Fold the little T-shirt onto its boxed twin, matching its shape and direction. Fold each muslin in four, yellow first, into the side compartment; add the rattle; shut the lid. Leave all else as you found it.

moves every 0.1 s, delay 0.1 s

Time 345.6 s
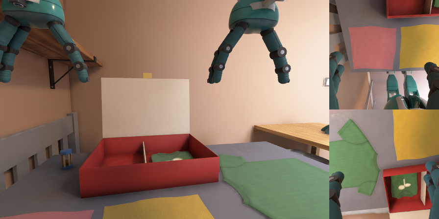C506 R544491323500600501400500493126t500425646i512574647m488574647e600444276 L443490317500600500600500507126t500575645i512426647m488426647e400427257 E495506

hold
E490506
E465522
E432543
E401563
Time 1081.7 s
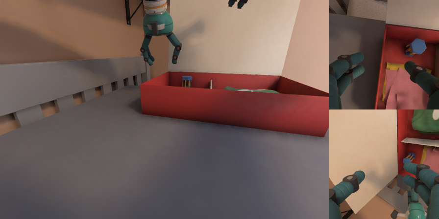C522 R549461368495573568473565428061t500460645i512539646m488538646e602443279 L494504383510588547598500480065t500542646i512460647m488460647e430460309 E508522

R502486514504497501500 L480501507499498501500
R502487514503497501500 L480501508499498501500
R502487514503496501500 L480501508
R502487514503496501500 L480501508499499500500
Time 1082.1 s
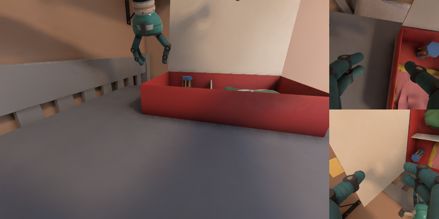C522 R549455374491570571476568430061t500460645i512539646m488538646e600442280 L486505386508588546598500482065t500542646i512460647m488460647e426461308 E508522

R502488514503497501500 L481502507498498500500
R502489513503497501500 L482503506
R502490513503497500500 L482503507499499500500
R502490513503498500500 L483503507499499500500
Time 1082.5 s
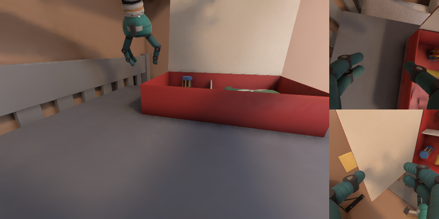C522 R550450380487567573479570432061t500460645i512539646m488538646e597441281 L478506389508589544599500484065t500542646i512460647m488460647e423461308 E508522

R502491512503498501500 L485503506499498501500
R502492511503498501500 L486503505
R502493510503498500500 L488503505
R501494508502498500500 L489502504499499500500
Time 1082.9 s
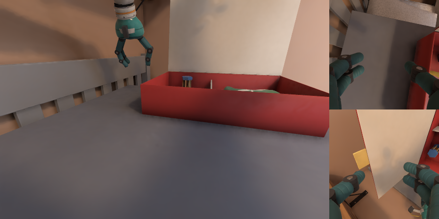C522 R551446385484564575481573434061t500460645i512539646m488538646e595441283 L472507391506590544599500485065t500542646i512460647m488460647e422462307 E508522

R500497505 L494501502
L498500501
R501500500
hold
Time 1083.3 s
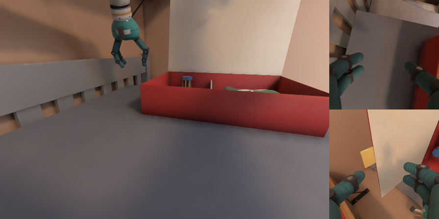C522 R551446386483563576481573434061t500460645i512539646m488538646e594441283 L470508392506590543599500486065t500542646i512460647m488460647e422462307 E508522

hold
hold
R501500503
R502500506
R503500508
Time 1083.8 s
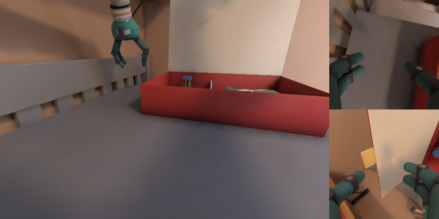C522 R551446387483563576481573434061t500460645i512539646m488538646e593441284 L470507392506590543599500486065t500542646i512460647m488460647e422462307 E508522

R503501508
R503501509
R503501510
R503501511500500501500
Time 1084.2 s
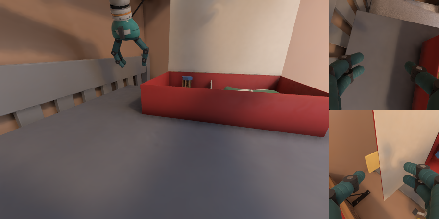C522 R553446391483563575481573434061t500460645i512539646m488538646e589441285 L470507392506590543599500486065t500542646i512460647m488460647e422462307 E508522

R503502510
R504503510
R503504510
R503506510
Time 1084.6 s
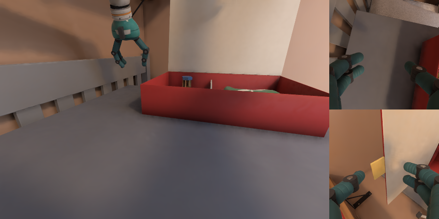C522 R554447396483564575481573434061t500460645i512539646m488538646e585441287 L470507392506590543599500486065t500542646i512460647m488460647e422462307 E508522

R502509509
R502511505
R501510502
R501509500
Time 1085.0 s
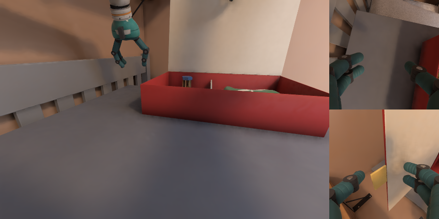C522 R555451398483563575481573434061t500460645i512539646m488538646e584443288 L470508392506590543599500486065t500542646i512460647m488460647e422462307 E508522

R500509500
R500508500
R500507499
hold
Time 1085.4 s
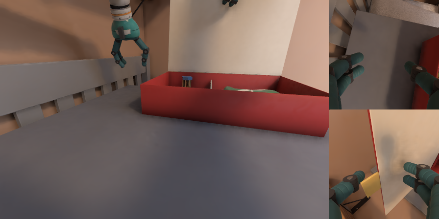C522 R555454398483563576481573434061t500460645i512539646m488538646e586445288 L470508392506590543599500486065t500542646i512460647m488460647e422462307 E508522

hold
hold
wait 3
R499500500
hold
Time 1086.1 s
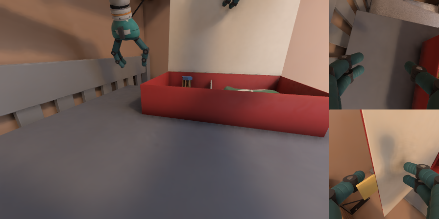C522 R555455398483563575481573434061t500460645i512539646m488538646e586445288 L470508392506590543599500486065t500542646i512460647m488460647e422462307 E508522

hold
hold
R499499498t500501500i500499500m500499500
R499498496i500499500m500499500
R499498494t500504500i500497500m500497500
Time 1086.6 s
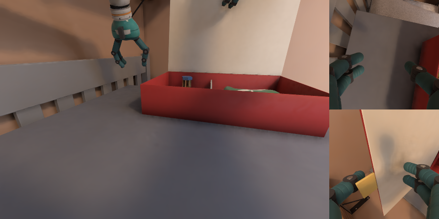C522 R554454397483563576481573434061t500461646i512538646m488538646e587445287 L470508392506590543599500486065t500542646i512460647m488460647e422462307 E508522

R499498493i500497500m500497500
R499498493i500498500m500498500
R498497492t500506499i500495500m500495500
R497497491t500501500i500499500m500499500
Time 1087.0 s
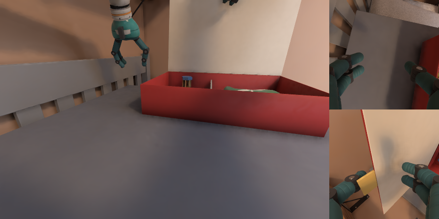C522 R553453393483563575481573434052t500466645i512535646m488534646e590445286 L470508392506590543599500486065t500542646i512460647m488460647e422462307 E508522

R497497490501500499500t500504500i500497500m500497500
R497498489i500497500m500497500
R497497488500500500500t500502500i500498500m500498500
R496497487t500505499i500495499m500495499
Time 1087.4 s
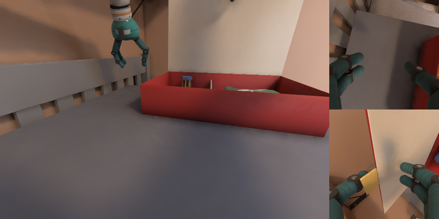C522 R552452388483563576481574435047t500468645i512532647m488532647e594445284 L470508392506590543599500486065t500542646i512460647m488460647e422462307 E508522

R495497486t500505500i500495500m500495500
R496498485
R496499484t500504501i500496501m500496501
R495500484t500504500i500496500m500496500
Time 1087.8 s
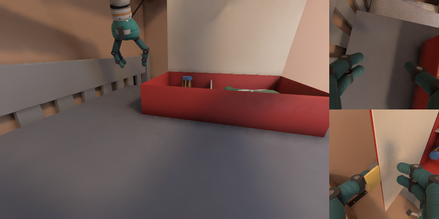C522 R550452382483563576481574435036t500473646i512527647m488527647e599444281 L470508392506590543599500486065t500542646i512460647m488460647e422462307 E508522

R494501483t500505500i500495500m500495500
R495502482t500504500i500495500m500495500e511497492
R495502482t500505500i500495500m500495500
R495502482i500495500m500495500
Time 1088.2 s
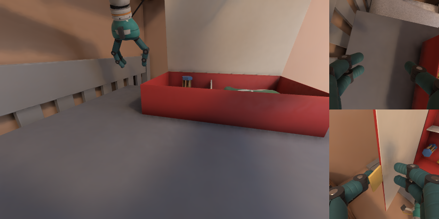C522 R548452375483563576481574435027t500478645i512522647m488522647e603443278 L470507392506590543599500486065t500542646i512460647m488460647e422462307 E508522

R494504481t500503499i500498499m500498499
R494505480t500506498i500495499m500496499
R494506480t500501500i500499500m500499500
R494507480500499501500t500503500i500498500m500498500
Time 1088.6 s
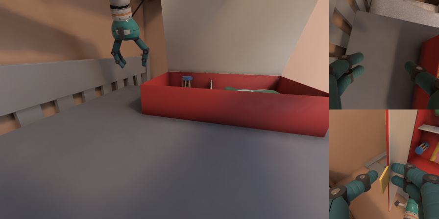C522 R546454367483563576480573435018t500483645i512518646m488518646e608443277 L471507394506590543599500486065t500542646i512460647m488460647e422461310 E508522

R494508480t500500502i500498501m500498501
R495509481t500501500i500499500m500499500
R495509482t500504499i500496499m500496499
R494510481t500499500i500498500m500499500
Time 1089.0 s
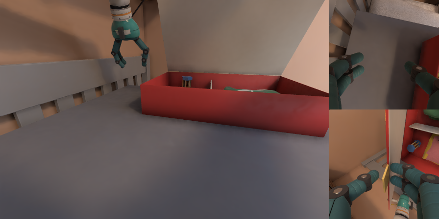C522 R544458359482563576480573435014t500485645i512516646m488516646e611444274 L471507394506590543599500486065t500542646i512460647m488460647e422461310 E508522

R494511481t500499500
R495512482t500498501
R495512483e506499494
R495512484
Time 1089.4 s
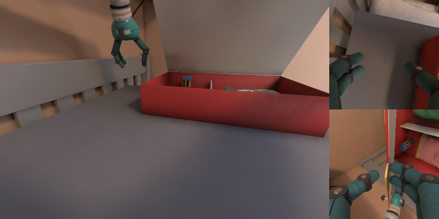C522 R541463352482563576480573435016t500483645i512516647m488516646e614445272 L471507394506590543599500486065t500542646i512460647m488460647e422461310 E508522

R496511486
R496511488
R497509490500500500500
R498505494
